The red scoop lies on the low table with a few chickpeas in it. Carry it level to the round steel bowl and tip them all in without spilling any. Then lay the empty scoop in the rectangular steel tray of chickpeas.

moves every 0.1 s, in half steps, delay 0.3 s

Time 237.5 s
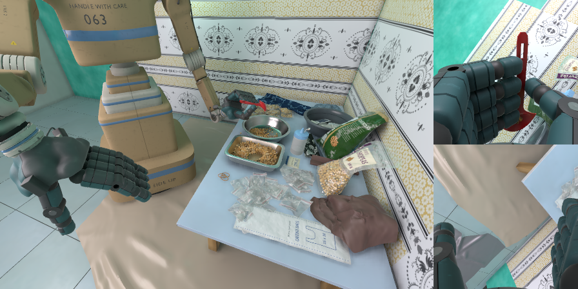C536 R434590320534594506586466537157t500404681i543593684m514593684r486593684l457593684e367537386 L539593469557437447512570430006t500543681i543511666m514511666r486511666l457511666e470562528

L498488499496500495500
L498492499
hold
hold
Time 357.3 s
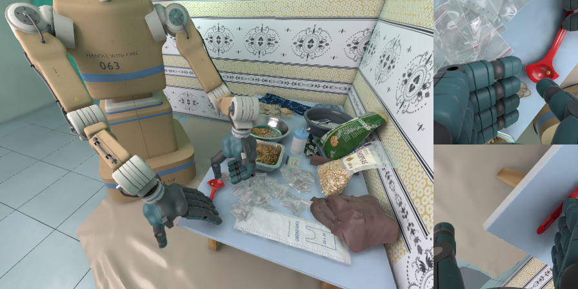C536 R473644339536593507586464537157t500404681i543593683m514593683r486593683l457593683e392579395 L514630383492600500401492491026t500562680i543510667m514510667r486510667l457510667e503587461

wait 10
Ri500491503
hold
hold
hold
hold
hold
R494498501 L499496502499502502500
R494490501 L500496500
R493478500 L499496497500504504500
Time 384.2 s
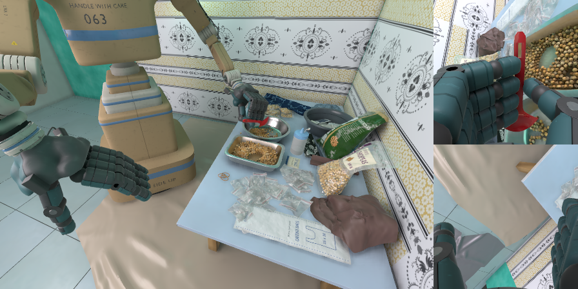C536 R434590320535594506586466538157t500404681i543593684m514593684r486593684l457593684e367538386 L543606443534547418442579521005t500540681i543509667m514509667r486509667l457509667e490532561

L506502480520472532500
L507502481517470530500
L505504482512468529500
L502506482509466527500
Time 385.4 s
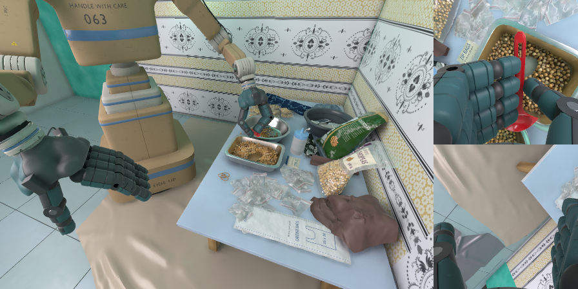C536 R434590320535594506586466537157t500404681i543593684m514593684r486593684l457593684e366538386 L544613430523588458403518484005t500540681i543509667m514509667r486509667l457509667e504542535

L503510492510462521500
L503512495511462519500
L502510497511462519500
L502508497511460519500
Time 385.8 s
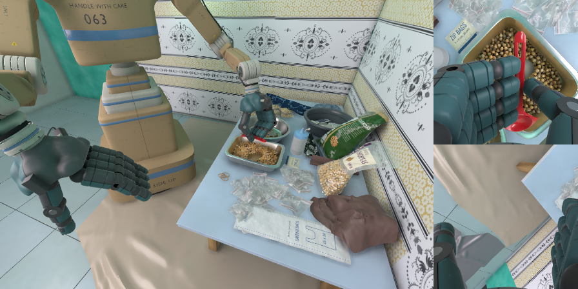C536 R434590320535594505586466537157t500404681i543593684m514593684r486593684l457593684e366538386 L544617428517594470410502457005t500540681i543509667m514509667r486509667l457509667e506546525

L501508498513460517500
L500510500514462516500
L498512499515462514500
L498514499515462514500
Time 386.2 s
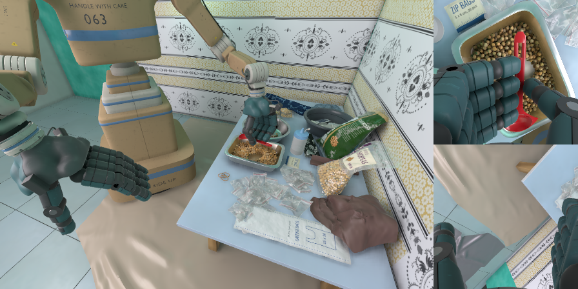C536 R434590320535594505586466538157t500404681i543593684m514593684r486593684l457593684e366538386 L545621427509598482427494432005t500540681i543509667m514509667r486509667l457509667e507548515

L498516499514468511500
L496520500511476509500
L496528500505486503500
L499530502502496501500
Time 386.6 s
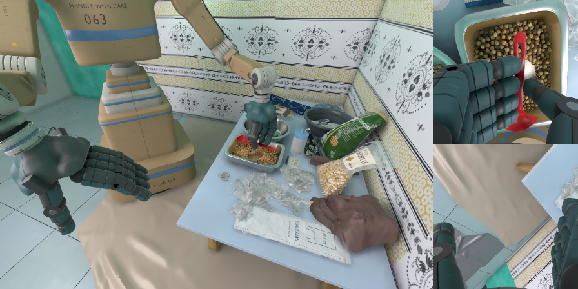C536 R434590320535594506586466537157t500404681i543593684m514593684r486593684l457593684e366538386 L544624427501600494450496414005t500540681i543509667m514509667r486509667l457509667e508549505

L498524503
L499514502
hold
hold
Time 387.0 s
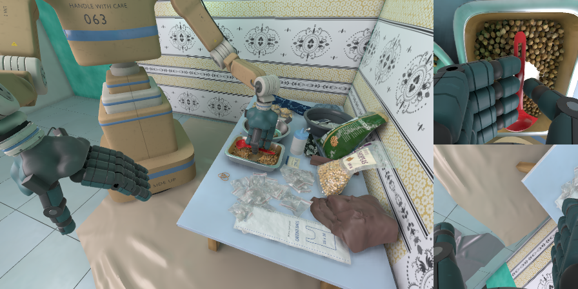C536 R434590321535594506586466537157t500404681i543593684m514593684r486593684l457593684e366538386 L544631427497600498457497410005t500540681i543509667m514509667r486509667l457509667e506550500

hold
L500496500
hold
hold
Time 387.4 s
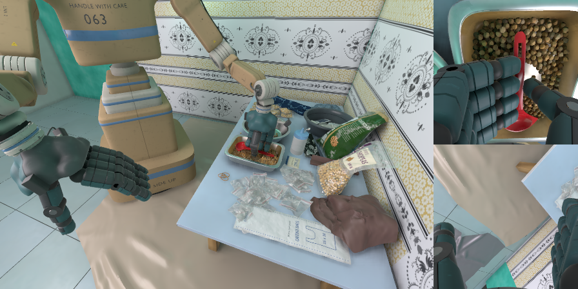C536 R434590320535594506586466537157t500404681i543593684m514593684r486593684l457593684e366538386 L544633427498600498457497410005t500540681i543509667m514509667r486509667l457509667e506551500

hold
hold
hold
L500498500498500499500
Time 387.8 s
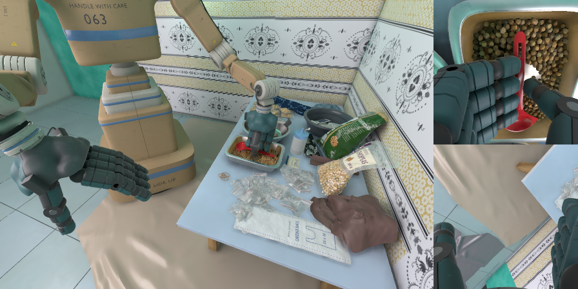C536 R434590320535594506586466537157t500404681i543593684m514593684r486593684l457593684e366538386 L544633427498600498457497410005t500540681i543509667m514509667r486509667l457509667e506551500

L500500500
L499502502
L499502502
L499502502
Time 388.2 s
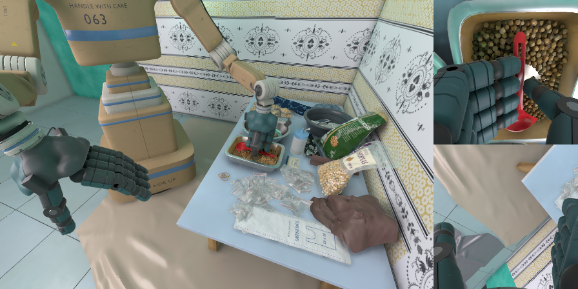C536 R434590320535594506586466538157t500404681i543593684m514593684r486593684l457593684e366538386 L544633427498600497457497410005t500540681i543509667m514509667r486509667l457509667e506551500

L498502499
L498504499
L499504502
hold
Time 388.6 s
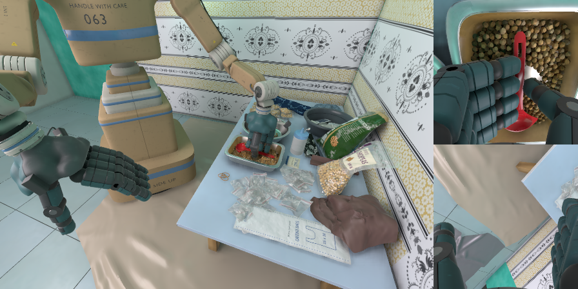C536 R434590320535594506586466537157t500404681i543593684m514593684r486593684l457593684e366538386 L544635427498600497457497410005t500540681i543509667m514509667r486509667l457509667e505551500

hold
hold
hold
hold
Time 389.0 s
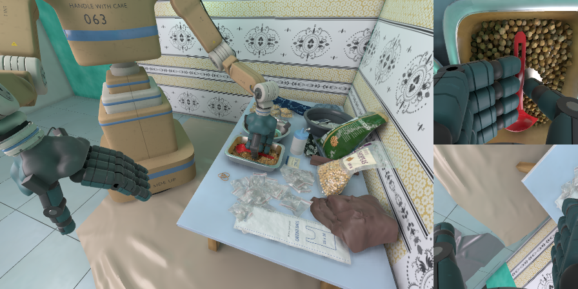C536 R434590320535594506586466537157t500404681i543593684m514593684r486593684l457593684e366538386 L544636427498600497457497410005t500540681i543509667m514509667r486509667l457509667e505551500

hold
hold
hold
hold
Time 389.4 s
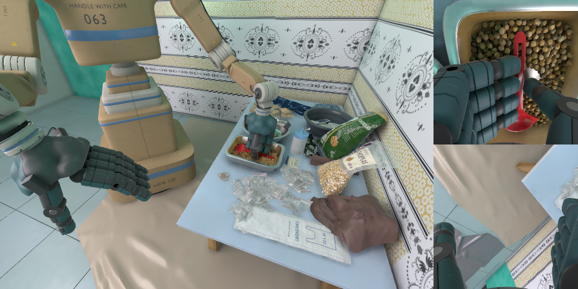C536 R434590320535594506586466537157t500404681i543593684m514593684r486593684l457593684e366538386 L544636427498600497457497410005t500540681i543509667m514509667r486509667l457509667e505551500

hold
hold
hold
hold
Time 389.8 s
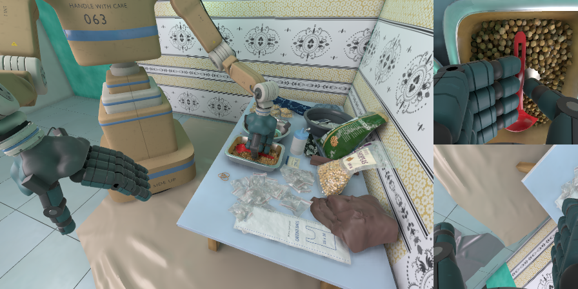C536 R434590320535594506586466537157t500404681i543593684m514593684r486593684l457593684e366538386 L544636427498600497457497410005t500540681i543509667m514509667r486509667l457509667e505551500

hold
hold
hold
hold
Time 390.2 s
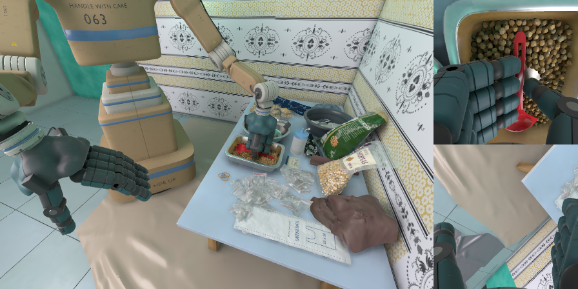C536 R434590320535594506586466538157t500404681i543593684m514593684r486593684l457593684e366538386 L544636427498600497457497410005t500540681i543509667m514509667r486509667l457509667e505551500

hold
hold
hold
hold
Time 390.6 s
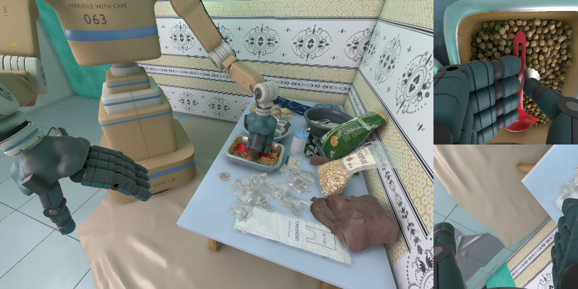C536 R434590320535594506586466537157t500404681i543593684m514593684r486593684l457593684e366538386 L544636427498600497457497410005t500540681i543509667m514509667r486509667l457509667e505551500

hold
hold
hold
hold
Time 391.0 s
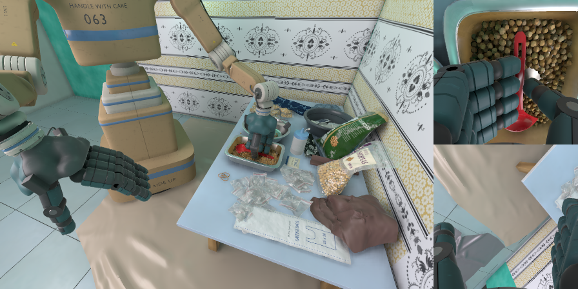C536 R434590320535594506586466537157t500404681i543593684m514593684r486593684l457593684e366538386 L544636427498600497457497410005t500540681i543509667m514509667r486509667l457509667e505551500

hold
hold
hold
hold
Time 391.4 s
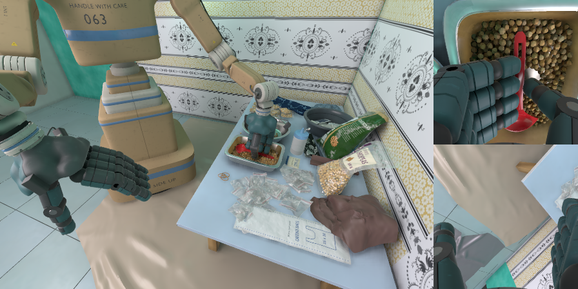C536 R434590320535594506586466537157t500404681i543593684m514593684r486593684l457593684e366538386 L544636427498600497457497410005t500540681i543509667m514509667r486509667l457509667e505551500

hold
hold
hold
hold
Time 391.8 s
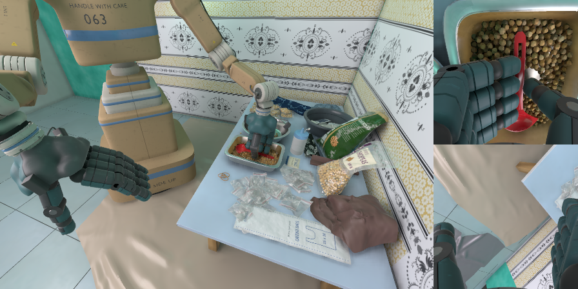C536 R434590320535594506586466537157t500404681i543593684m514593684r486593684l457593684e366538386 L544636427498600497457497410005t500540681i543509667m514509667r486509667l457509667e505551500

hold
hold
hold
hold
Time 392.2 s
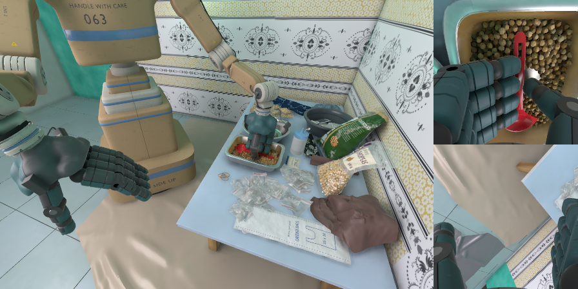C536 R434590320535594506586466537157t500404681i543593684m514593684r486593684l457593684e366538386 L544636427498600497457497410005t500540681i543509667m514509667r486509667l457509667e505551500

hold
hold
hold
hold
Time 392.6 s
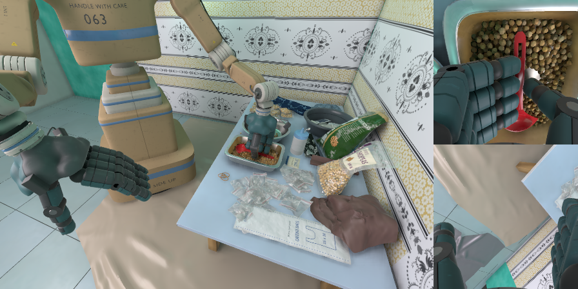C536 R434590320535594506586466537157t500404681i543593684m514593684r486593684l457593684e366538386 L544636427498600497457497410005t500540681i543509667m514509667r486509667l457509667e505551500

hold
Lt500507501i500499500
Li500499500
Lt500507501i500500501
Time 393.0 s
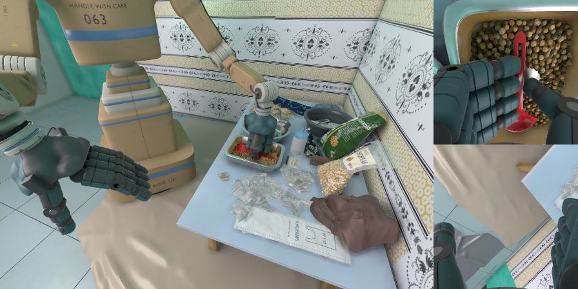C536 R434590320535594506586466537157t500404681i543593684m514593684r486593684l457593684e366538386 L544636427498600497457497410005t500540681i543509667m514509667r486509667l457509667e505551500

Lt500507500i500500501m500500501r500500501l500500501
Lt500507500
Lt500507500
Lt500506500
